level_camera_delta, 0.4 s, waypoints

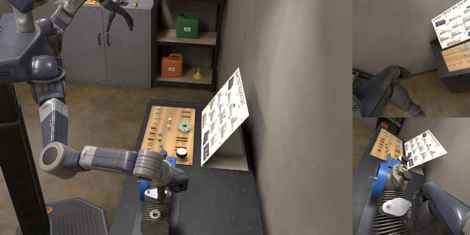R 9 759 725, 2 100 -1, 56 0 83, 14, tips 18 26 106, 18 66 108, 7 44 74, -10 42 64, -22 39 59. L -258 528 1593, 0 100 0, -95 0 -32, 96, tips 15 12 123, 21 -106 124, 4 -106 125, -13 -107 122, -28 -104 102. Base. Camera 887, 2 55 84, 100 -4 0

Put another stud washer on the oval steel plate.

R499460514499497500502t499499500i499501500m500500500r500499501l500500500 L500500500500500500500 B500500500
